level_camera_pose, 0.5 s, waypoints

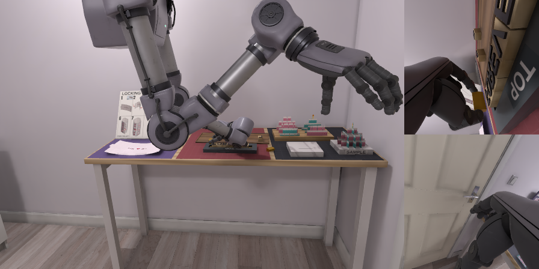R 278 107 479, 32 95 -2, 62 -23 -75, 96, tips 15 -12 123, 26 105 124, 5 106 125, -16 106 122, -40 102 103. L 25 406 1247, -82 52 22, -13 19 -97, 16, tips 15 -23 124, 22 -65 125, 5 -45 62, -12 -43 56, -28 -40 51. Base. Camera 462, -2 29 96, 100 6 0
R569527370532595498562477425096t500500500i500500500m500500500r500500500l500500500 L506602562418552522487519403016t500500500i500500500m500500500r500500500l500500500 B500500500

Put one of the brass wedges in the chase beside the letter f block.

L506604562418553521487518403001t502484496i499515495l500501501
